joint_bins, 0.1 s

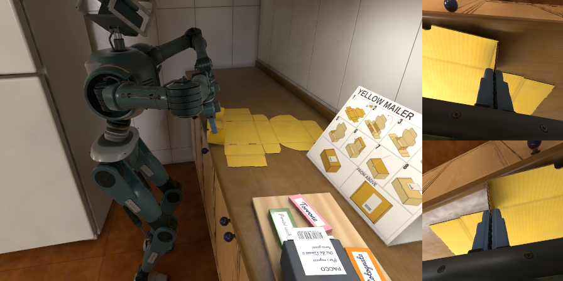R joints 100 38 -100 127 -99 82 -90, 379 -107 73, 22 0 -97, 1 100 1, 2. L joints 110 39 -110 126 -92 75 -94, 381 123 75, 18 0 -98, 1 100 0, 2. Torso joints 402. Base. Camera 368 -1049 552, 0 87 -49, 100 -1 -2

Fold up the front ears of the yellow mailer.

125 123 131 103 152 136 106 9 122 121 132 99 155 141 102 9 128 128 128 128
